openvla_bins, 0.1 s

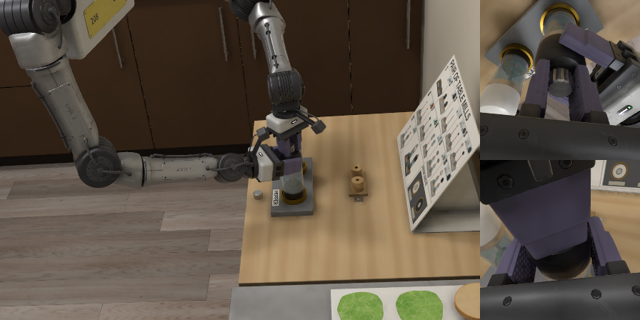R 131 -3 1988, 93 -14 33, 36 50 -79, 55. L 126 -34 1967, 11 81 57, -79 42 -44, 24. Base. Camera 2127, -11 -81 -57

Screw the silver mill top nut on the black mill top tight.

128 128 128 128 128 128 122 128 128 128 128 128 128 0 128 128 128
